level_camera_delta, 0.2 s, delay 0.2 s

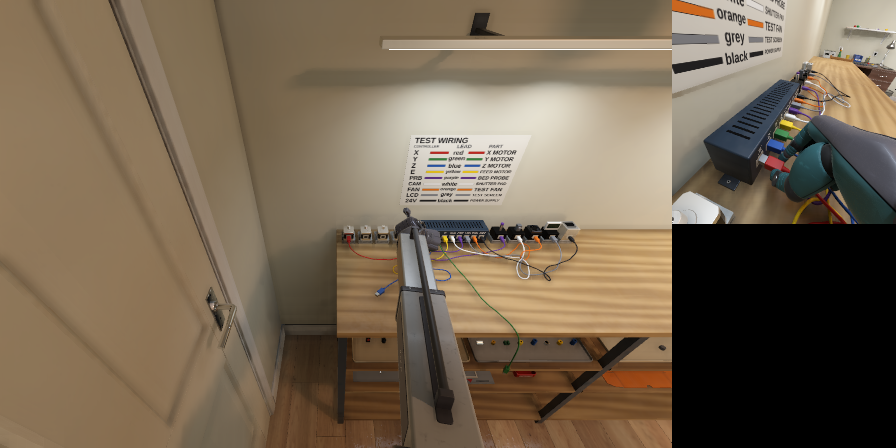R 349 810 871, -1 86 51, 100 0 2, 0, tips 16 36 122, 16 63 122, 7 32 71, -8 29 64, -18 31 57. Base. Camera 1704, 0 64 77, 100 0 0

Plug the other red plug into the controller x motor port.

R500500502500500500500t501510496i501493499m500500500r500500499l501500501 B500500500
